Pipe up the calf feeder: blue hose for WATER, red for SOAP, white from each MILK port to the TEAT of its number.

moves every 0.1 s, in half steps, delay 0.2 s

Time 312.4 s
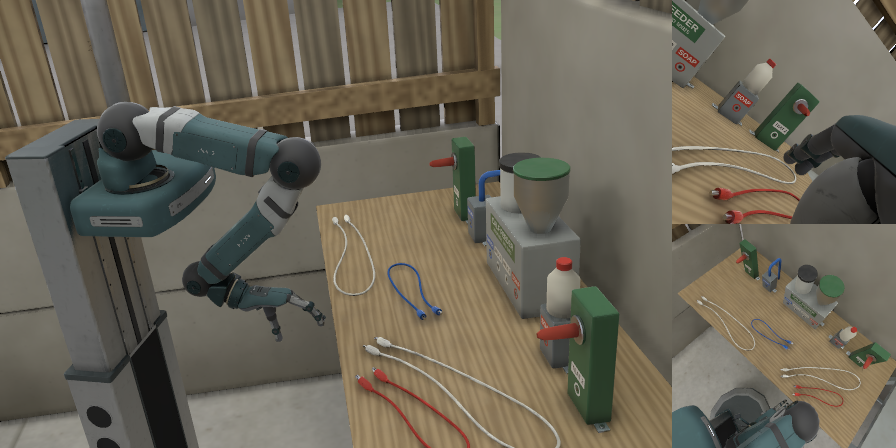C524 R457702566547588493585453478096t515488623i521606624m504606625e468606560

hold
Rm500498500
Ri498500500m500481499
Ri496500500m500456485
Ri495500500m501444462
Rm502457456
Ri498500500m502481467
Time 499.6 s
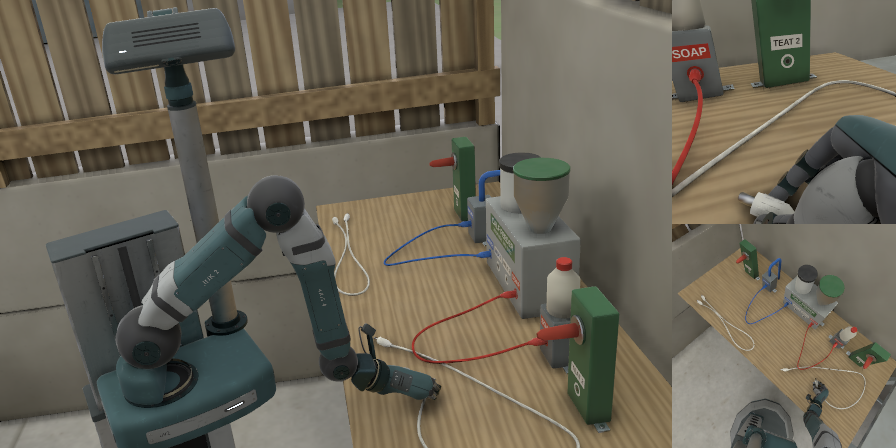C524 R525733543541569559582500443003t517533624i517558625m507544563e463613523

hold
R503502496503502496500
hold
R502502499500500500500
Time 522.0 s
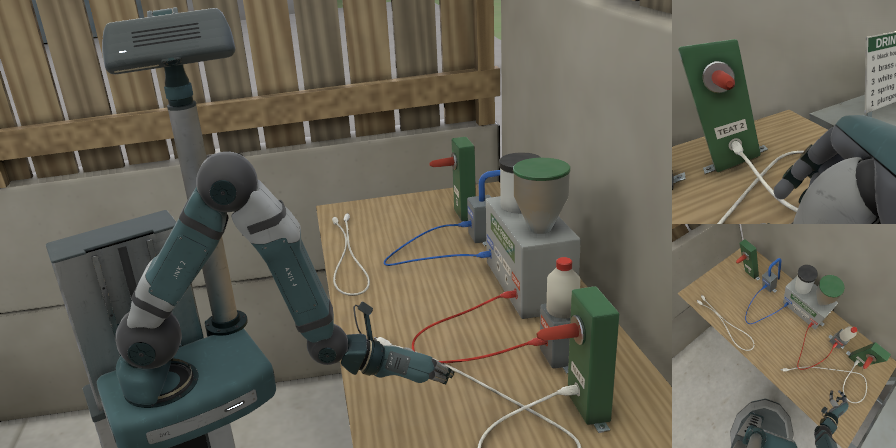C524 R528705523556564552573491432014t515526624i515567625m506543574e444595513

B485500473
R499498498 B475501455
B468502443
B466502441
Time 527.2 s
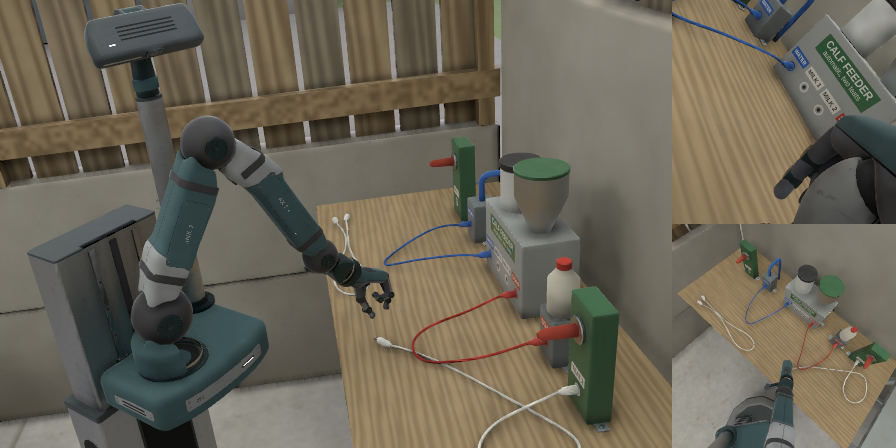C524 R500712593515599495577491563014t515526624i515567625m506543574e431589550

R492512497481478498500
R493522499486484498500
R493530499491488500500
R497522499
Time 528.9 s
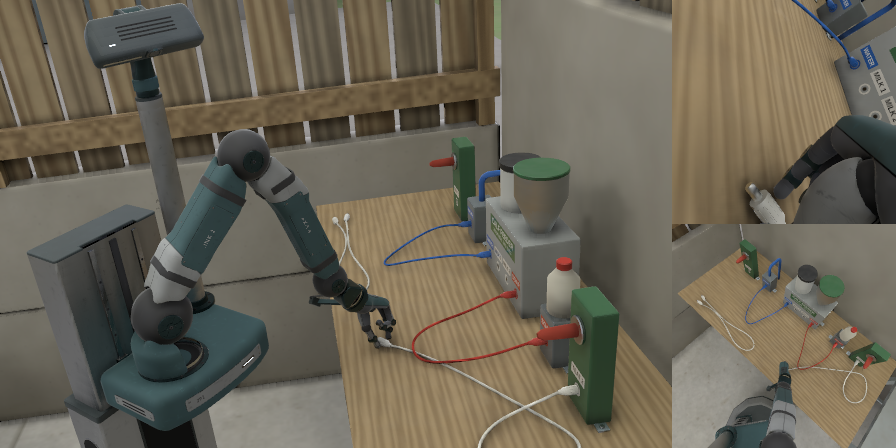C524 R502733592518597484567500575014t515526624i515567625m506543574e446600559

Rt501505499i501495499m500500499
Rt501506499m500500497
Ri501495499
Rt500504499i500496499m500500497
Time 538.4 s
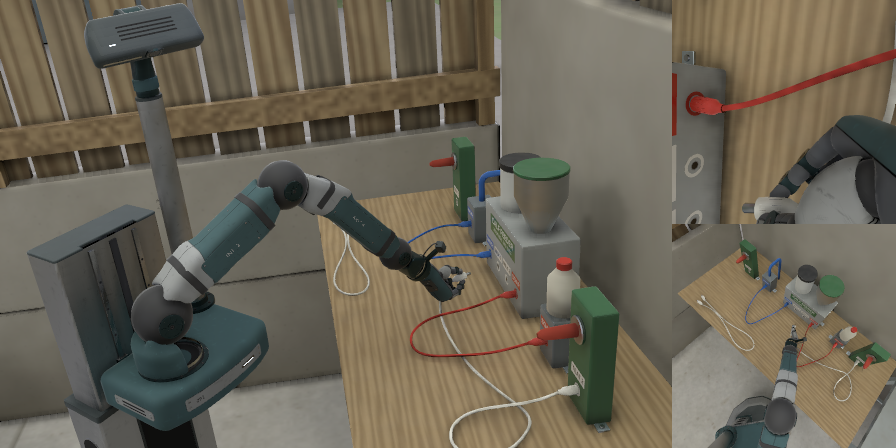C524 R555717630567520572509594466003t515535624i516560625m507545563e460622570

R547520506506514508500
R545522505
R528514502
R510504497
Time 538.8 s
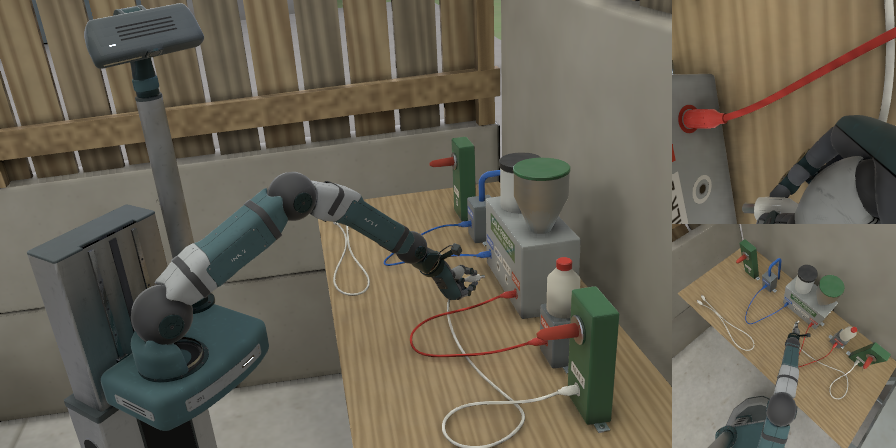C524 R566721632573522564496596472003t515535624i516560625m507545563e465631571

R501498497
hold
R502500499500502500500t505529487i505471486
R513504503505506502500t506531485i506469484
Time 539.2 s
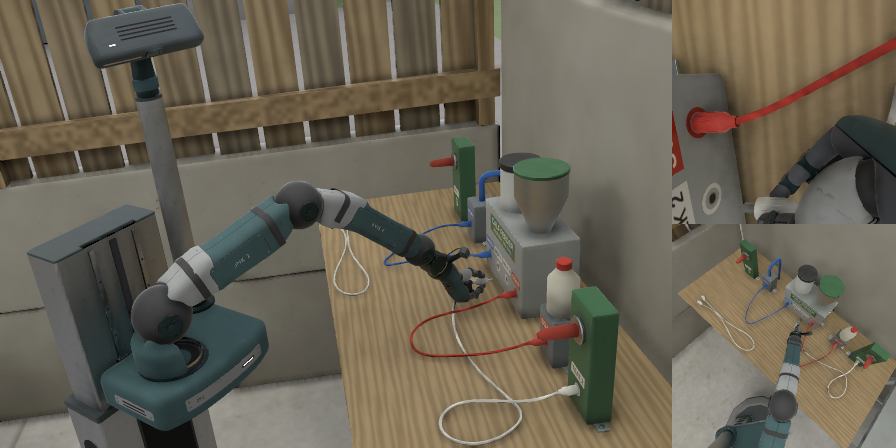C524 R567722632573522564496596471003t515535624i516560625m507545563e466633572

R524508504508512503500t506532485
R532510502506510504500
R532504502
R519500502t504532485i507468484
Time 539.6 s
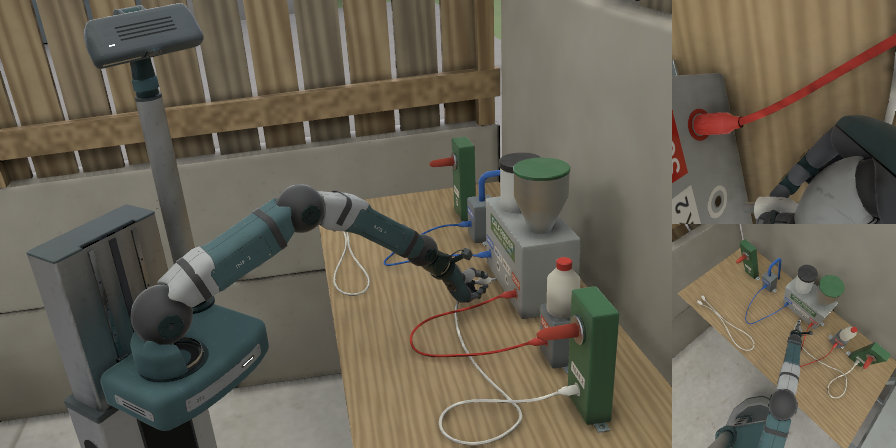C524 R572723632577521561493597476002t516535624i516560625m507545563e468638572

hold
hold
hold
R502498499
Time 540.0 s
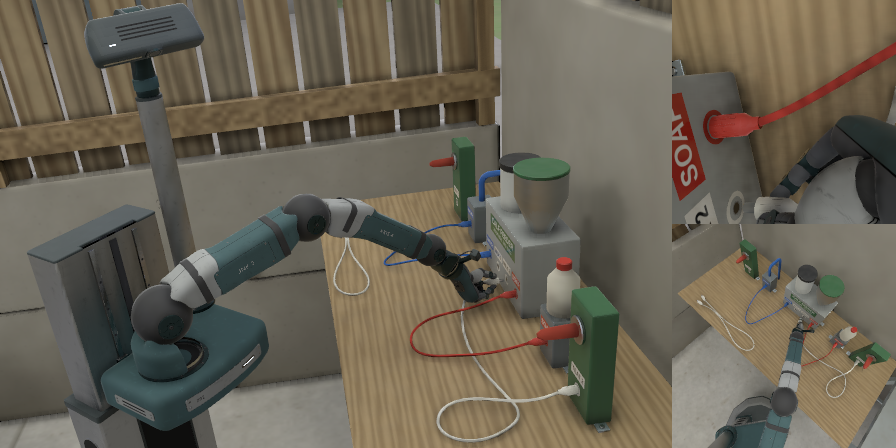C524 R574723633577521560493597476002t515535624i516560625m507545563e468640572

R504498500501500497500
R509500500
R509500500
R509500500
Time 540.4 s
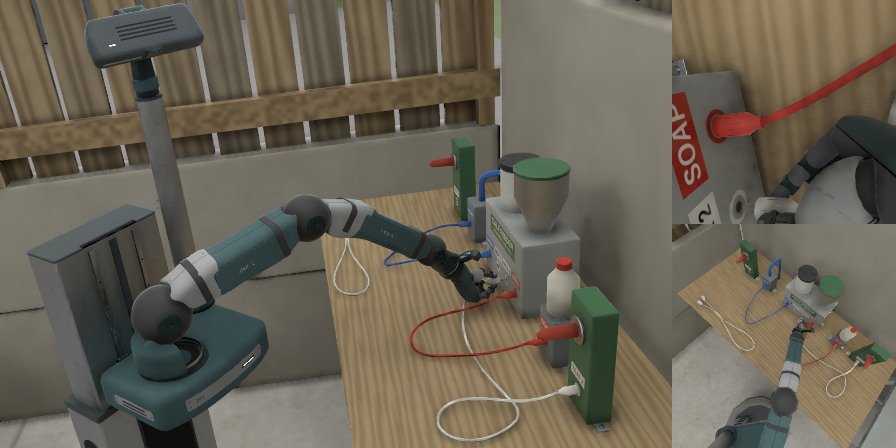C524 R576723633577520561494597476002t515535624i516560625m507545563e469641572

R509498500
R508500498
R504500500500500500500
R502498499
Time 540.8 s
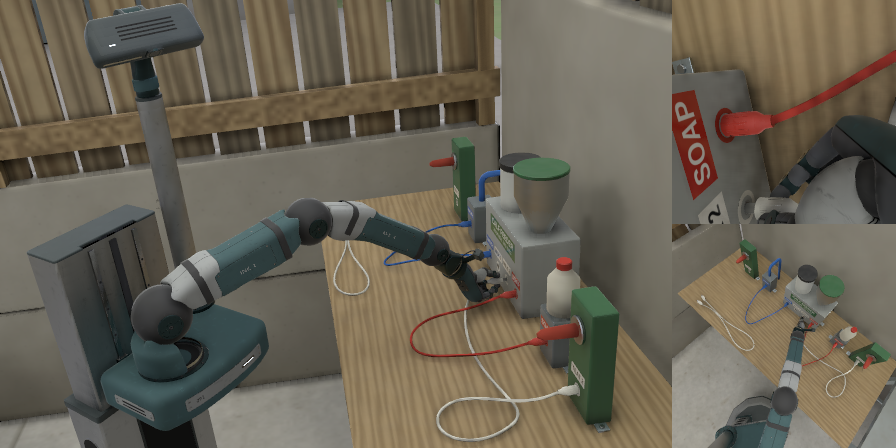C524 R577723633577520560494597476002t515535624i516560625m507545563e469643572

R502498499
hold
hold
R504498500
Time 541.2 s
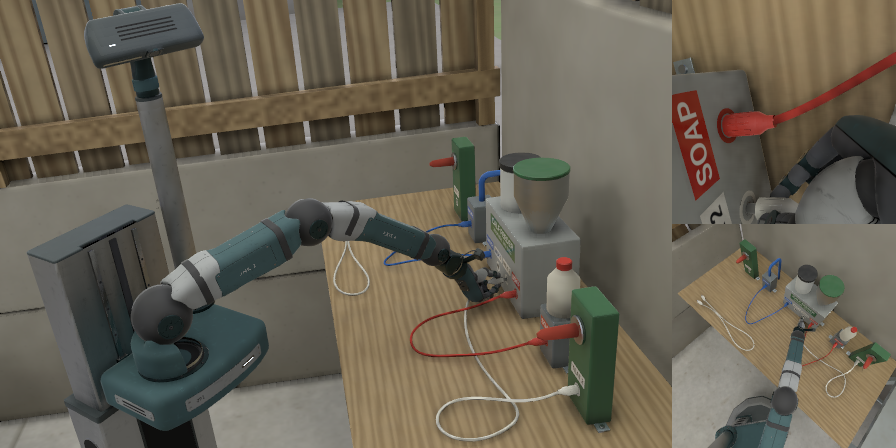C524 R577723633577520560494597476002t515535624i516560625m507545563e469643572

R507498501
R509496500
R511494499
R512494501
R512494501
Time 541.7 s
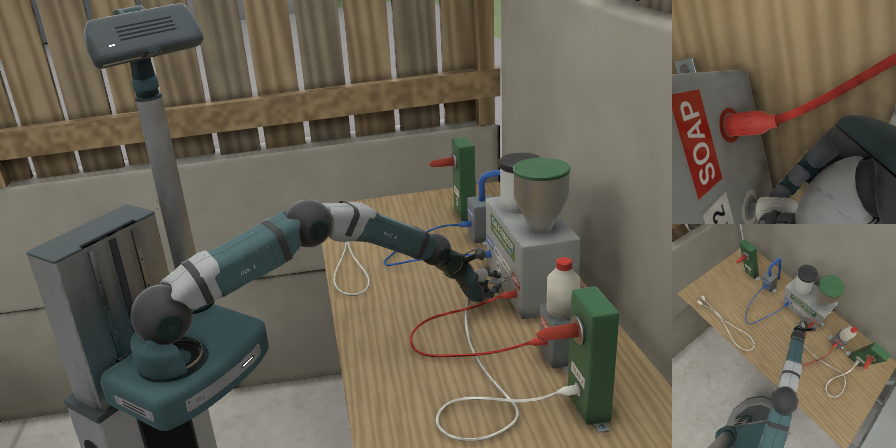C524 R578723633577520560494597475002t515536624i515560625m507545563e470644572

hold
hold
hold
R504494500
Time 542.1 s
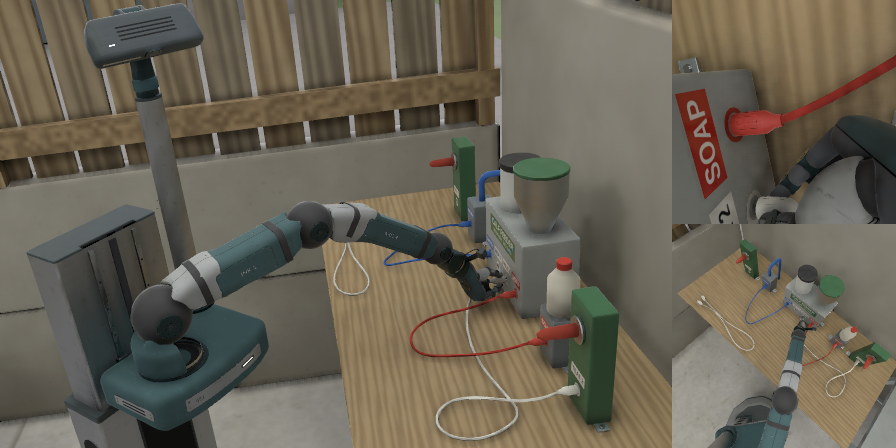C524 R579723633577521560493597475002t514536624i515561625m507545563e470644572

R502494499t504524490i505474489
Rt501508497i501491497
R502496499t500499500i500501500
Rt500497500i500503500
Rt500495500i500504500
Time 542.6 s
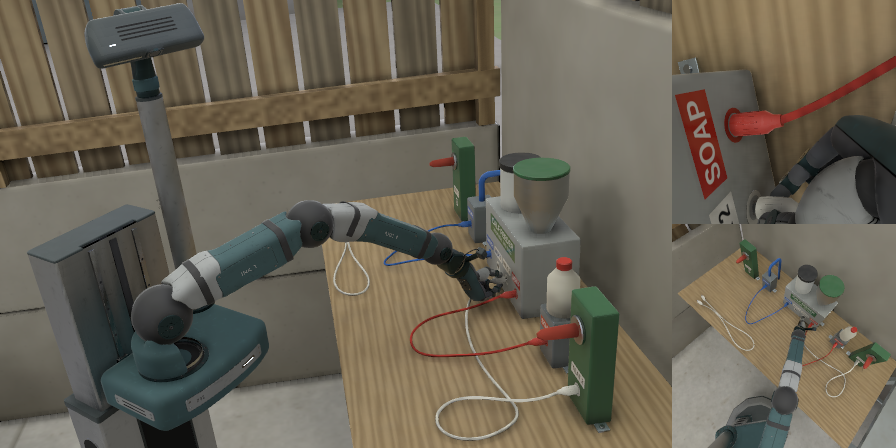C524 R579723633577520560494597475003t515536624i515562626m507545563e470644572

R500498500500500500500t500491500i500505499m500498503
Rt500493500m500499503
Rt501496501i500502500m499498508
Ri500499501m499499510
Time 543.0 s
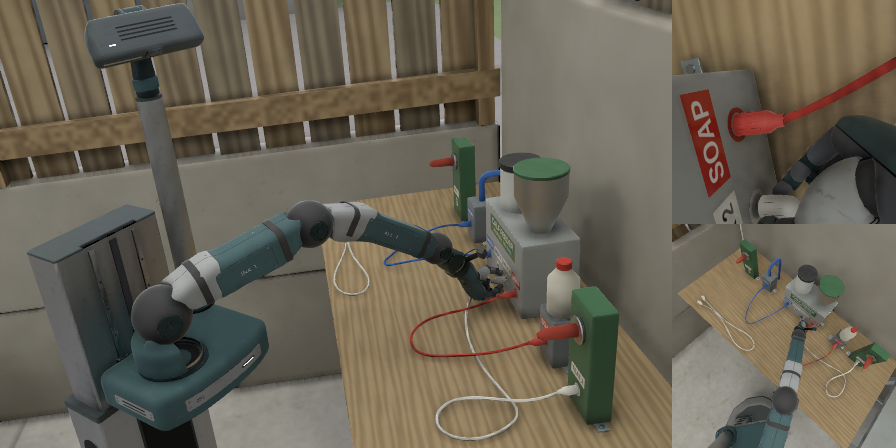C524 R579722633577520560494597476013t514528624i515568625m507544565e470644572

R493502499496496497500i500498500m499500507
R487504495495492494500i500498500m500501507
R485502496494490492500m500502506
R485502496495490494500
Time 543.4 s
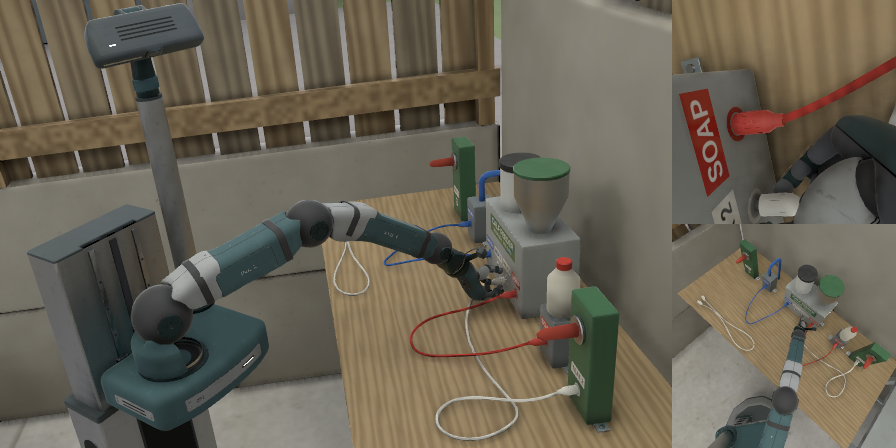C524 R577723633576520562497596473013t515527625i515567625m506543574e469642572

R486502498495492494500
R488502499496492496500m500501502
hold
hold
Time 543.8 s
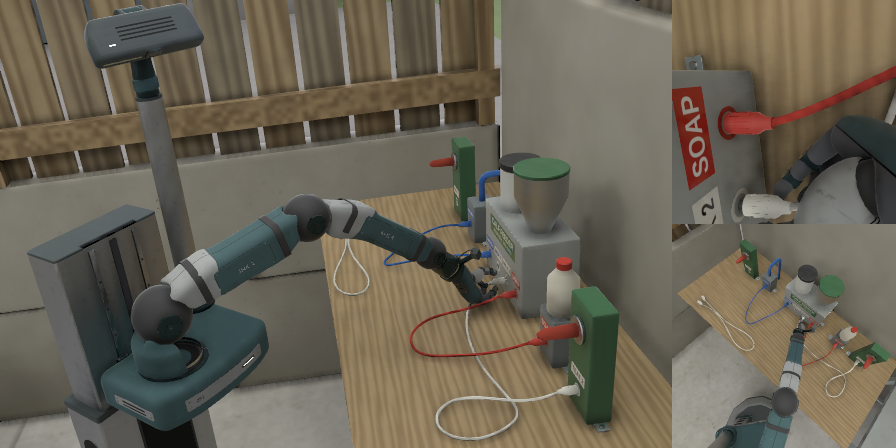C524 R575723632573519566503595470014t515527625i515567626m506544579e469639571

R500500500500500500500m500499499
Rm500499498
Rm500499497
R499504498
R499506498t500506500i500494500m500500496
Rm500500497
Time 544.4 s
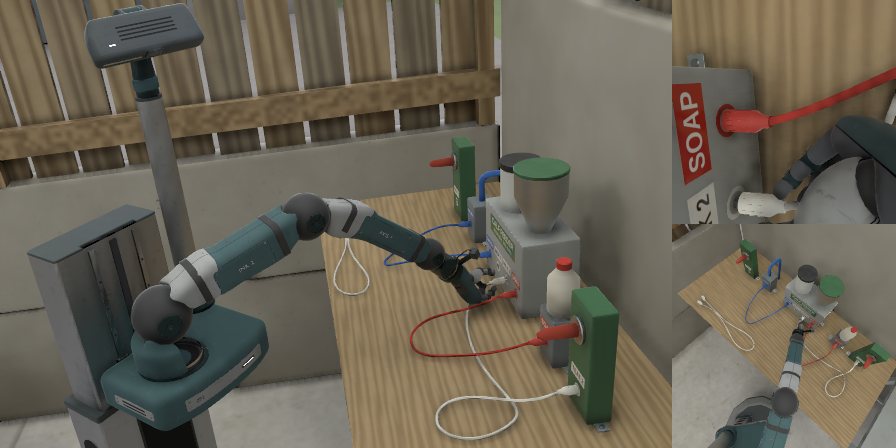C524 R574723632572519567503595469013t515527625i515567626m506544578e469639571

Ri500494500
R498500501t500505500i501494500
Rt500505500i500497500
Rt500501499
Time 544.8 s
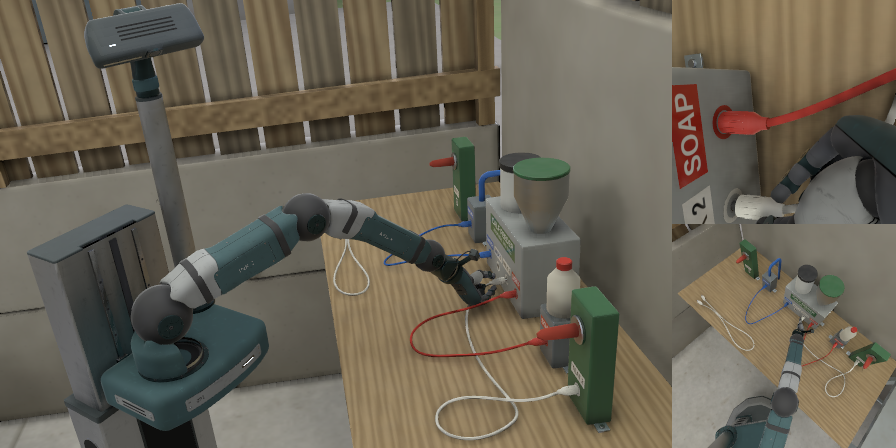C524 R574724632572519567503595469005t515533625i515561626m506544574e469640572

Rt501516495i503482494m500500498
Rt503531487i506468485m500500497
Rt505540479i509459476m500500497
R503496501m500500497
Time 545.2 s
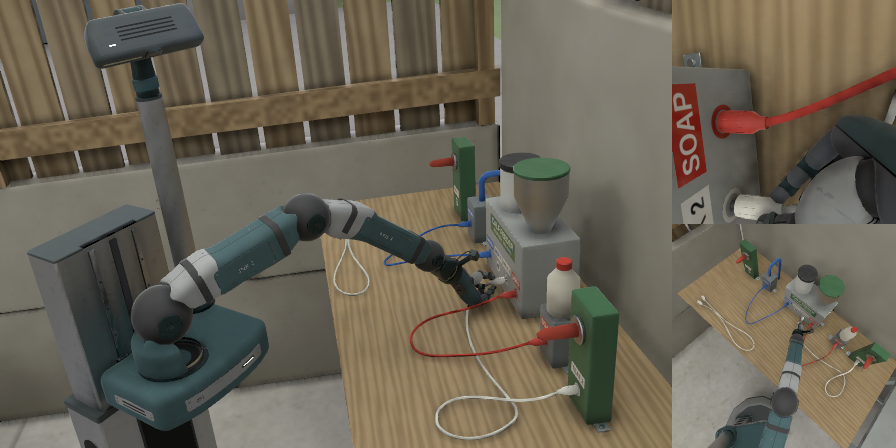C524 R574724632572519567503595469001t515535624i516558626m506544573e469640572

R505492502m500500497
R508490503m500500497
R514490502t505539479m500500497
R519488502
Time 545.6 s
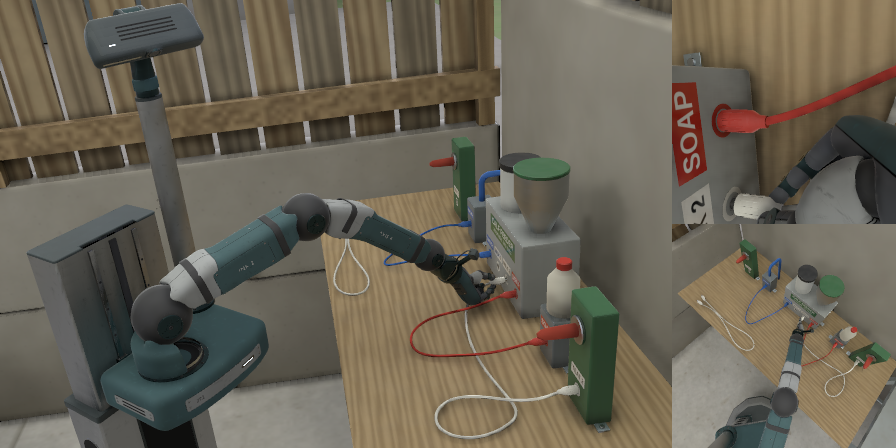C524 R574724633572520567503595469000t515536624i516558626m506544569e469640572

R523488502i509460476m500500497
R528486502501502497500
R529486504
R523486502i509459476m500500497
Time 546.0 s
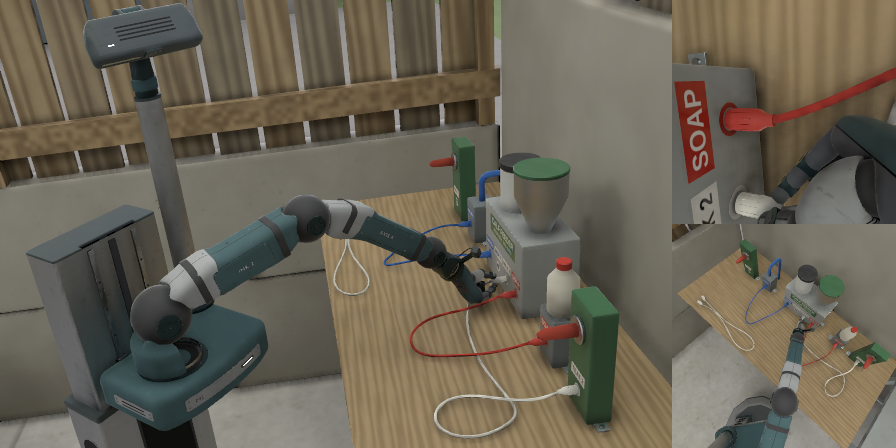C524 R576723633572521566502595468000t515537624i516559626m506544566e469641572

R523486502
hold
hold
R517492503
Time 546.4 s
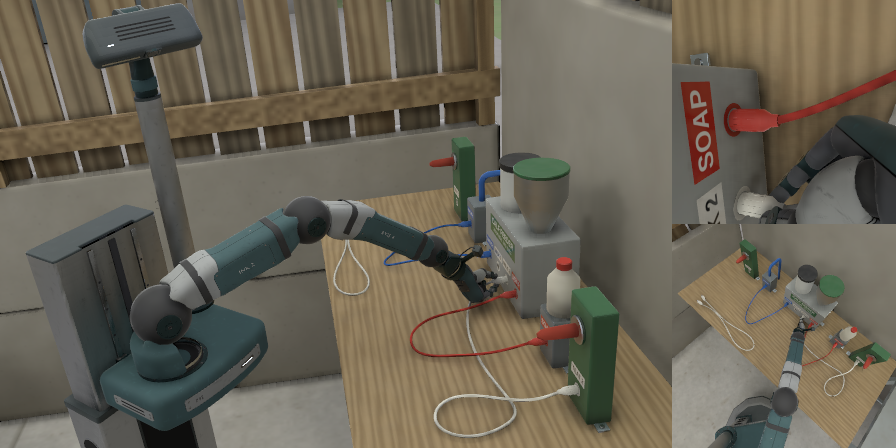C524 R576723633572521566501595468000t514538624i515560626m506544564e469642572

R510496502
R505500502503500496500
R500504500
R497506499
R496506500
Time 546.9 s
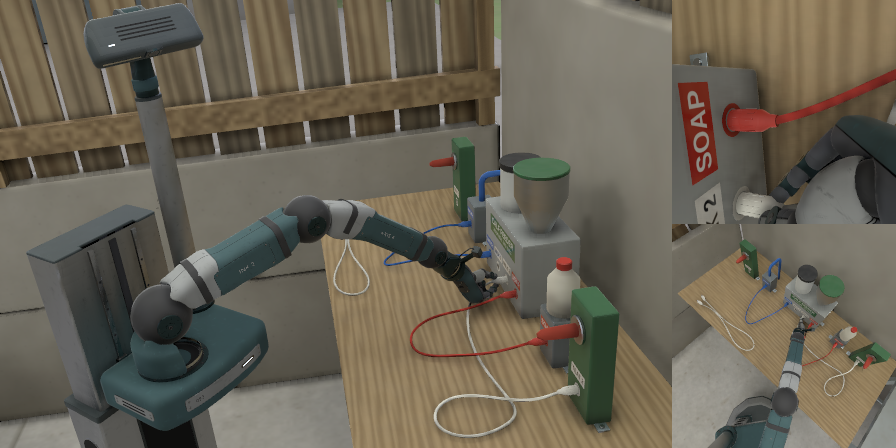C524 R575723633572520566502595469000t515537624i516559626m506544564e469641572

hold
hold
hold
R496502500t504535482i508463479m500501500
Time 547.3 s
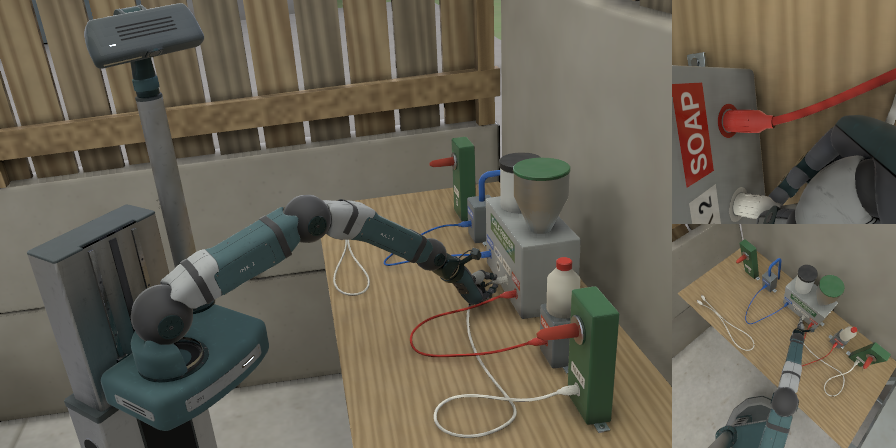C524 R575724633572519566503595470000t516537624i516558626m506544564e469641572

R495502498t502519492i504479491m500500504
R488500493t500498499i501501498m500499509
R477496485t499491500i499508499m500500507
R465492475t499490500i498511500m500500508
R459490471i498510501
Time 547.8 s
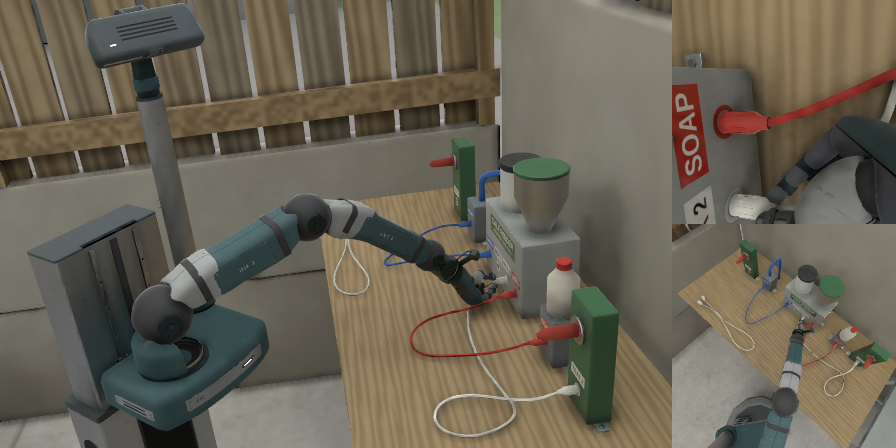C524 R572724631572519566503595469005t516532624i516561625m506544571e468638571

R458492469t500496500i499503500m500500505
R461492470
R475494481t500501500
Rm499500501
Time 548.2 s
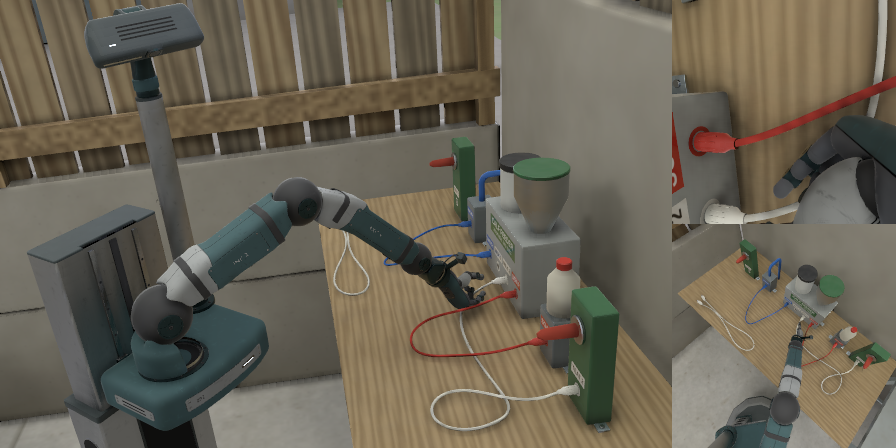C524 R564722625573519566503595469014t515526624i515567625m506544576e465628569

Rm500500499
R500500500500500500500m500500498
hold
hold
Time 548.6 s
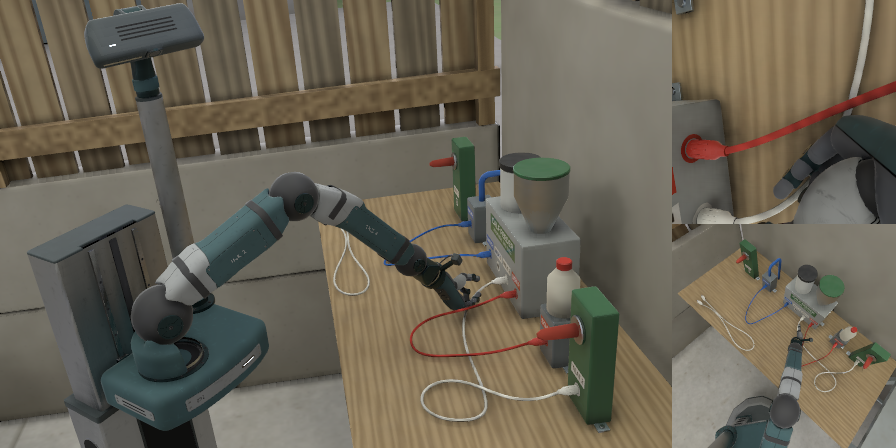C524 R563722624573519566503595469013t515527624i515567625m506544576e464626568

hold
hold
hold
hold
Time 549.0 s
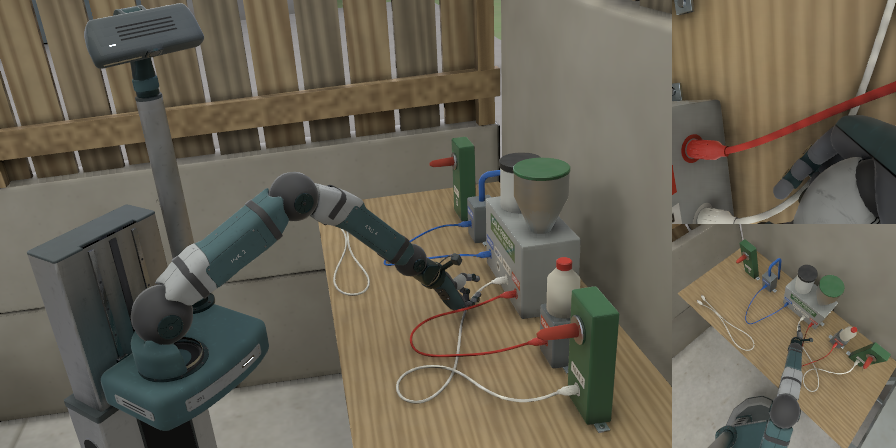C524 R563722624573519566503595469013t515527624i515567625m506544575e464626568

R493468499
R484436499500498500500
R470416502496492497500
R459418507492486493500
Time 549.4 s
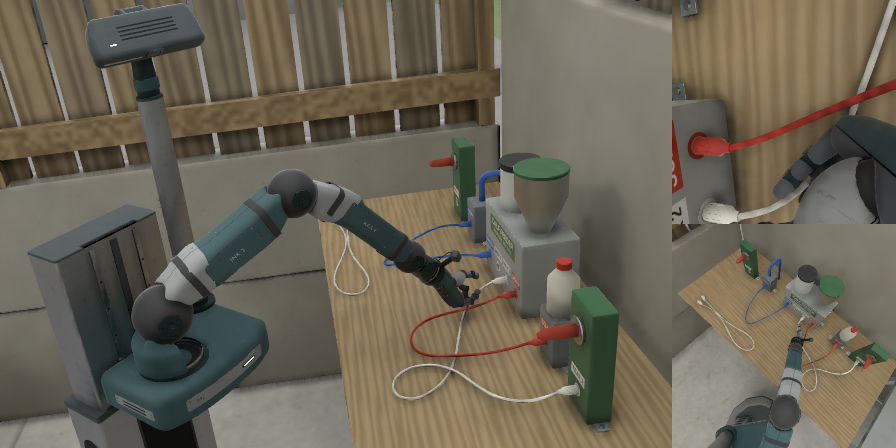C524 R561713624572519567504595469013t515527624i515567625m506544575e462621567

R453442512489480487500
R451472518486474485500
R452492519483472484500
R453500519482472482500
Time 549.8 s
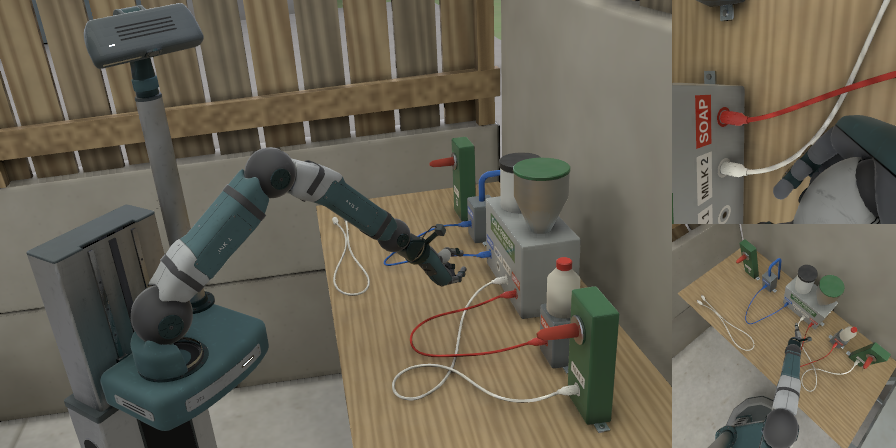C524 R551703627564519575516592463013t515527624i515567625m506544575e454610565

R453500519484472481500
R453502519484472481500
R454502516484474481500
R453502514484474481500
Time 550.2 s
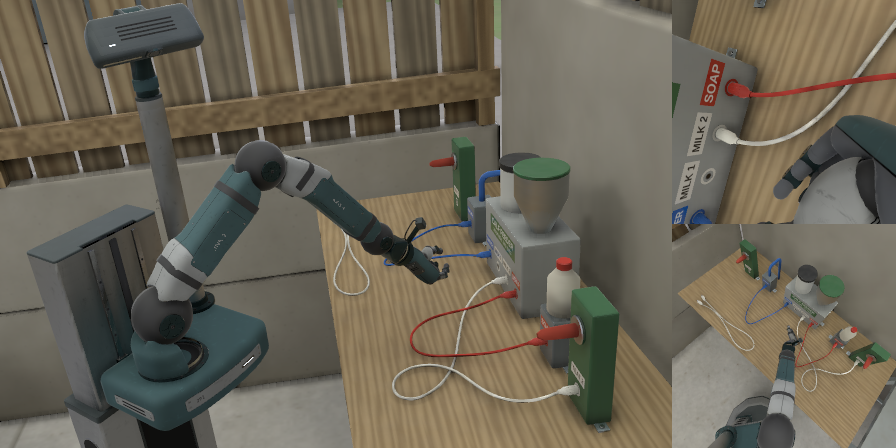C524 R540703631548522585539581457013t515527624i515567625m506544575e450607565

R453500514484474481500
R454500516483474479500
R453502514483474479500
R451502513483474479500
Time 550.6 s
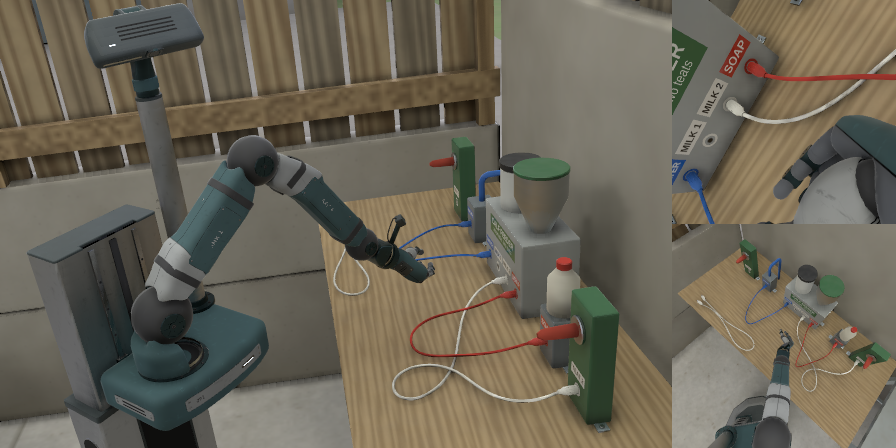C524 R529703634534527590559569457013t515527624i515567625m506544575e447604566

R453500512483474479500
R453500512483474479500
R453502512483474479500
R452500510483476479500
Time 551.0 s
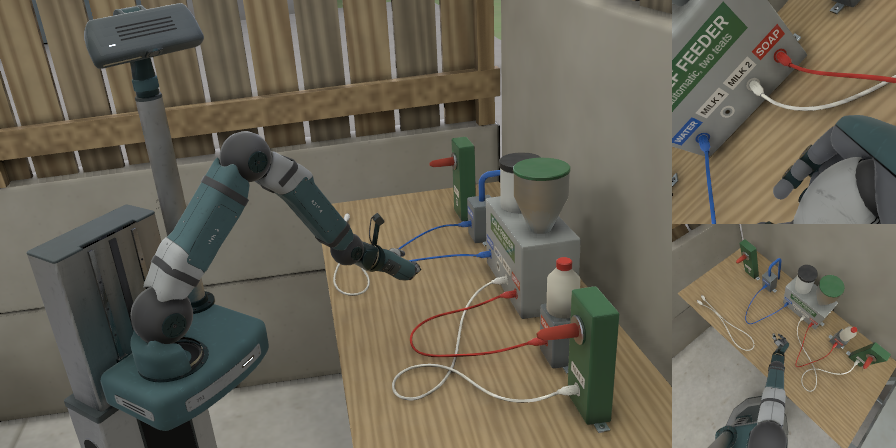C524 R520704636523533592575555462013t515527624i515567625m506544575e443602566

R453500510485476478500
R453500508484476477500
R453502508484476477500
R453500508484476477500
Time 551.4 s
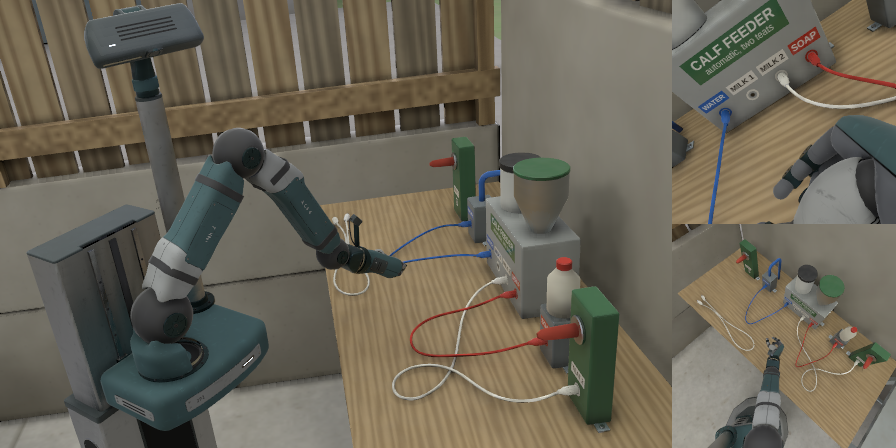C524 R508704638511543590590534472013t515527624i515567625m506544575e440600567

R453500508484476477500
R453500505484476477500
R453500505484476477500
R452500506484476477500
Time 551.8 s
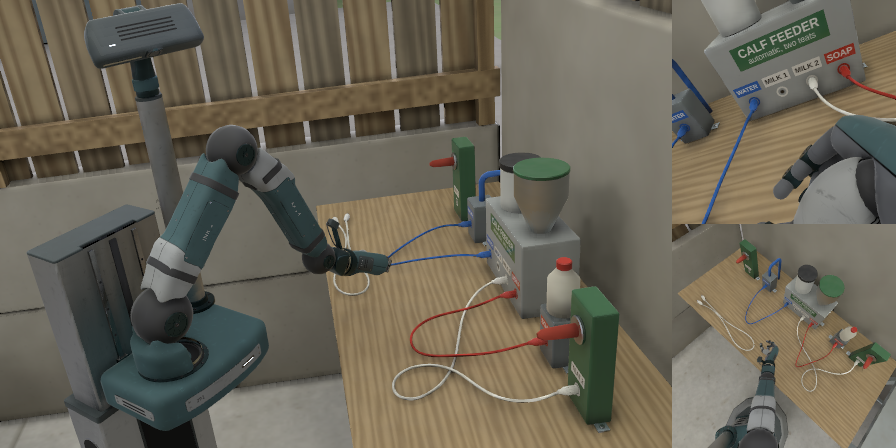C524 R498705639504552585598514486013t515527624i515567625m506544575e437599567

R455500504485478478500
R459500502487480478500
R462500501488482481500
R470500502490486485500
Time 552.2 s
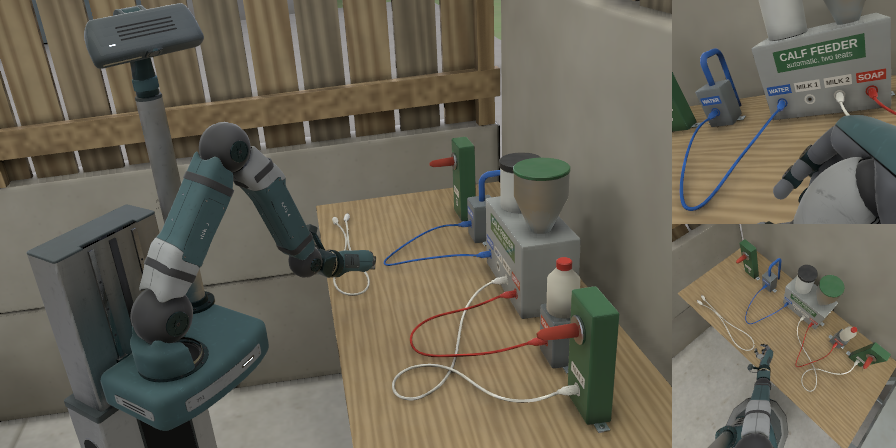C524 R489705639501561579600496501013t515527624i515567625m506544575e434597568

R480500501496492491500
R492500502498496496500
hold
hold
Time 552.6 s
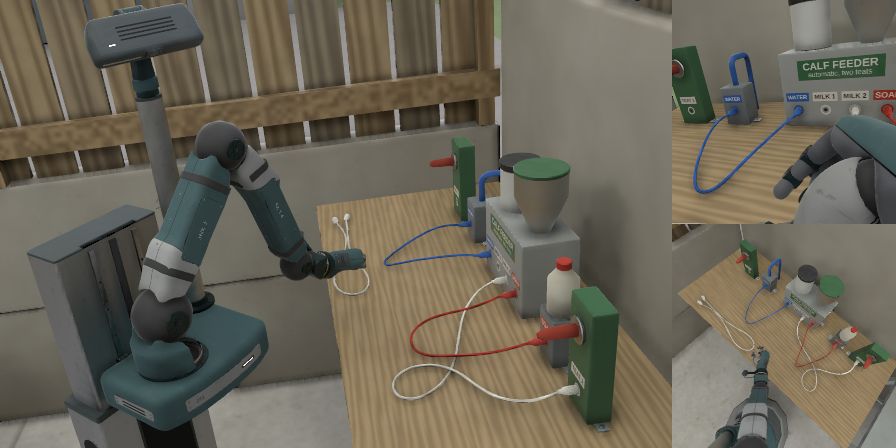C524 R486706639501564577599491507013t515527624i515567625m506544575e433597568

hold
B500500494
B500500485
B500500473
R501500497 B500500462
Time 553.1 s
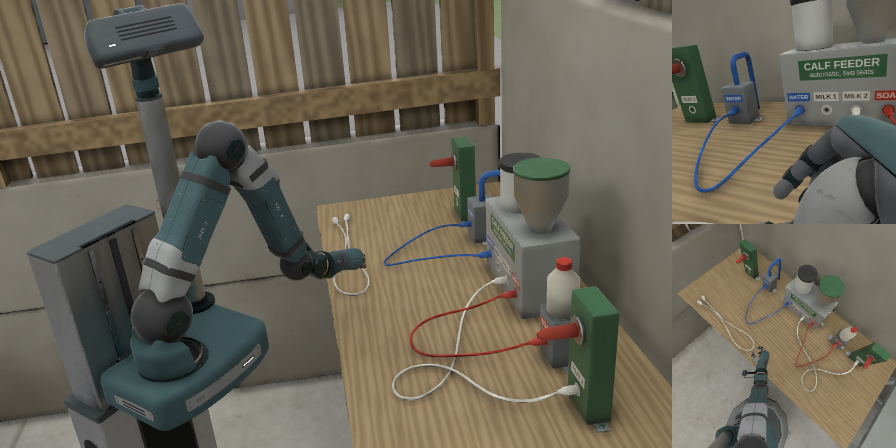C524 R487706638502564577599491506013t515527624i515567625m506544575e433597567

B500500453
B500500445
B500500437
R501500497 B500500430
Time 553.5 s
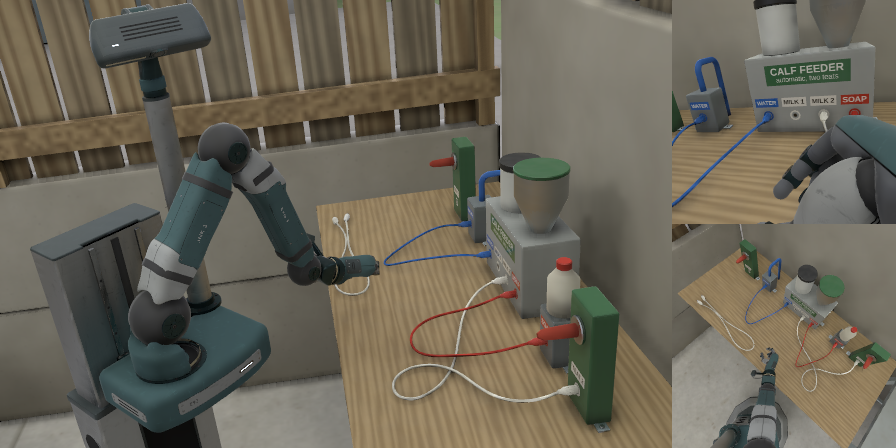C524 R500706622513564576599491491013t515527624i515567625m506544575e437597561

B500500426
B500500423
R500500500500500500500 B500500421
B500500420
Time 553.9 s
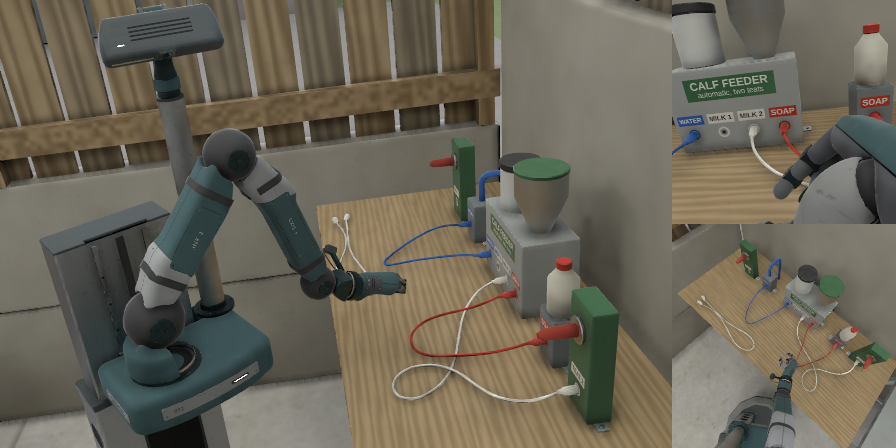C524 R514706599527564572596491472013t515527624i515567625m506544575e440597549

B500500422
B500500425
B500500429
B500500435
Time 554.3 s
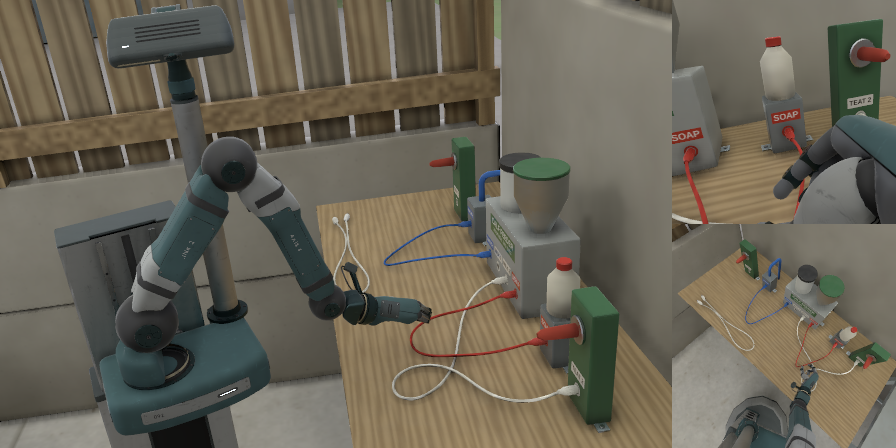C524 R525706563545564562585491448013t515527624i515567625m506544575e441597536

B500500443
B500500451
B500500460
R500498500 B500500470
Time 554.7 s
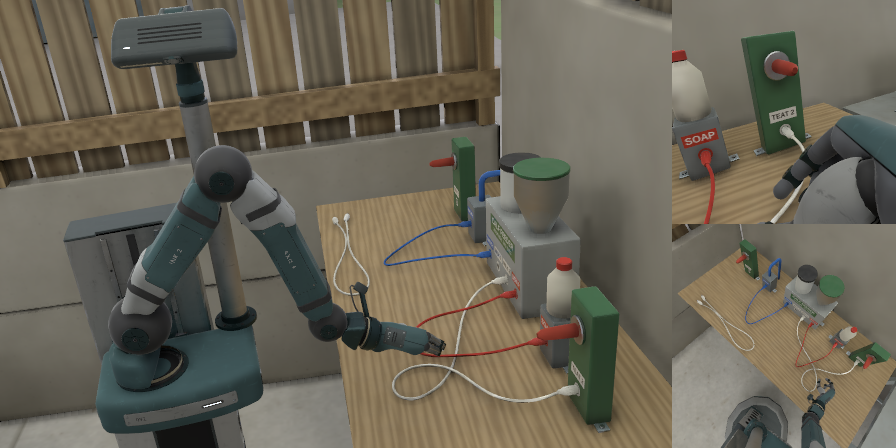C524 R527706541554564554576491435013t515527624i515567625m506544575e439597526

B500500481
R499500503
B497500499
B490500501
